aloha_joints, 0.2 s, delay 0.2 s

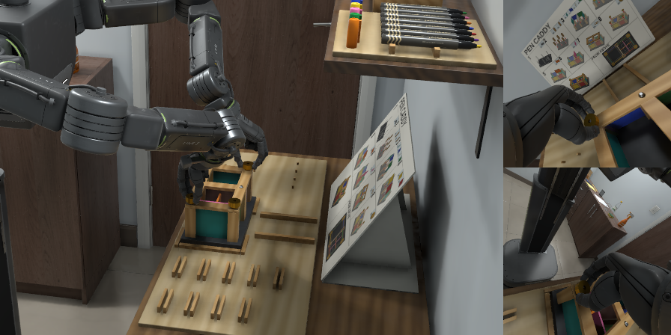R joints 91 35 -109 93 128 -66 -89, 442 -88 119, 1 -1 -100, -66 75 -1, 18, tips 12 24 104, 20 55 105, 6 55 105, -8 34 51, -17 33 46. L joints 98 30 -118 109 48 -67 102, 535 91 119, 0 0 -100, -99 -13 0, 18, tips 14 -23 104, 20 -53 105, 5 -53 104, -8 -33 51, -17 -33 46. Torso joints 789. Base. Camera 726 -1442 868, -11 89 -44, 99 14 4
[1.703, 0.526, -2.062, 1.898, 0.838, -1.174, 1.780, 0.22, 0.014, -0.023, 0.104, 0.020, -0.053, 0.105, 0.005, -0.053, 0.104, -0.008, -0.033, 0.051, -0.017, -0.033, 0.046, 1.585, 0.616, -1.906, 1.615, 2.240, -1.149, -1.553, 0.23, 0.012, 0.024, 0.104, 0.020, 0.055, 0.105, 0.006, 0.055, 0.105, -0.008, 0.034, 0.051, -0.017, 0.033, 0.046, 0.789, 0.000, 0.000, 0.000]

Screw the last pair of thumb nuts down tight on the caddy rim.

[1.831, 0.628, -2.255, 1.824, 1.143, -0.459, 0.767, 0.04, 0.014, -0.037, 0.101, 0.019, -0.046, 0.103, 0.005, -0.049, 0.103, -0.008, -0.034, 0.048, -0.018, -0.034, 0.043, 1.832, 0.751, -2.246, 1.975, 1.859, -0.432, -0.452, 0.04, 0.014, 0.041, 0.099, 0.019, 0.047, 0.103, 0.005, 0.048, 0.102, -0.008, 0.034, 0.048, -0.017, 0.034, 0.043, 0.790, 0.000, 0.000, 0.000]
